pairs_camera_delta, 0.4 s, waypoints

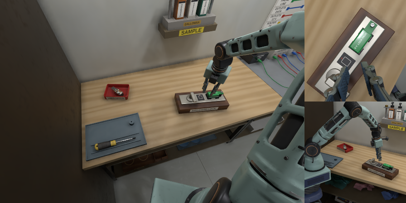R 303 -58 797, 8 49 87, 85 42 -32, 29. Base. Head 12 51. Camera 735, 0 -63 -78

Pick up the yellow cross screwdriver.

position x=-138 y=+49 z=-40 rotation rx=-1.8 ry=+5.5 rz=+9.8 grip=+4 | base forward=+0 left=+0 turn_left=+0.0 | head pan=-0.1 tilt=-0.1
